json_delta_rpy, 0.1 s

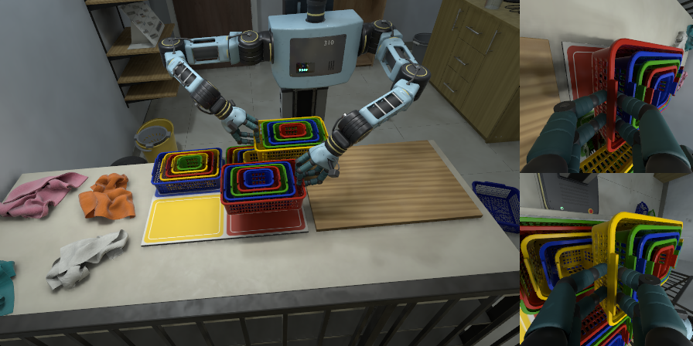R 356 -252 169, 0 61 -80, 1 80 61, 0, tips 19 -4 129, 19 8 131, -19 8 131, -19 -4 129. L 546 -123 145, 0 -61 -80, 0 -80 61, 0, tips 19 8 130, 19 -5 129, -19 -5 129, -19 7 131. Base. Camera 1189 -261 806, -72 2 -70, 7 100 -5

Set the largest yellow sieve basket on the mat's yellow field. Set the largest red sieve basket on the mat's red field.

{"left": {"position": {"x": 0.1, "y": -0.1, "z": -15.9}}}
